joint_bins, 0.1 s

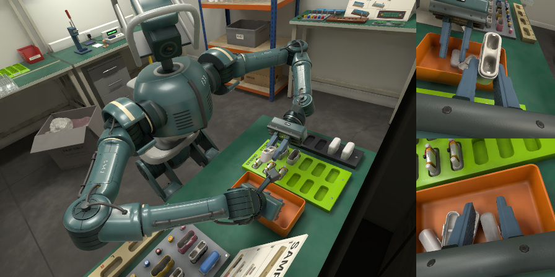R joints 94 46 -104 103 124 -44 129, 458 -57 46, 1 71 -70, 100 -1 0, 30. L joints 91 57 -104 118 -22 29 -81, 394 35 115, -1 -95 -31, -100 1 -1, 21. Torso joints 267. Base. Camera 667 -430 643, -59 50 -63, 73 67 -15

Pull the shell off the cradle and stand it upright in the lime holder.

130 133 136 130 136 123 127 69 128 128 128 128 128 128 128 1 128 128 128 128
